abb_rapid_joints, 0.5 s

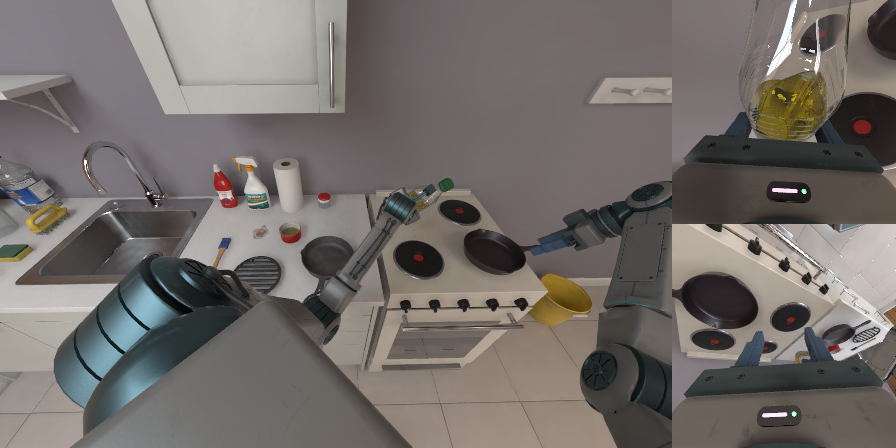R joints 65 -9 45 27 -107 116, 785 -37 270, -5 49 -87, -98 13 13, 58. L joints 27 6 96 -10 -67 -30, 760 330 220, 81 24 -53, -16 -78 -60, 75. Torso joints 919. Head 44 42. Camera 119 59 725, 53 51 -68, 69 -72 0
T_ROB_R: MoveAbsJ [64.8,-8.5,44.5,26.8,-106.5,115.8], vmax, fine, tool0;
T_ROB_R: g_MoveTo 58.1;
T_ROB_L: MoveAbsJ [26.9,5.7,96.3,-10.0,-67.0,-29.6], vmax, fine, tool0;
T_ROB_L: g_MoveTo 75.4;
Set_torso [918.8];
Set_head [43.9,42.2];

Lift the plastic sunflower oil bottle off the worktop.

T_ROB_R: MoveAbsJ [69.8,-13.2,40.4,42.8,-97.2,160.0], vmax, fine, tool0;
T_ROB_L: MoveAbsJ [31.0,-8.3,91.5,-26.7,-65.2,-40.9], vmax, fine, tool0;
T_ROB_L: g_MoveTo 69.2;
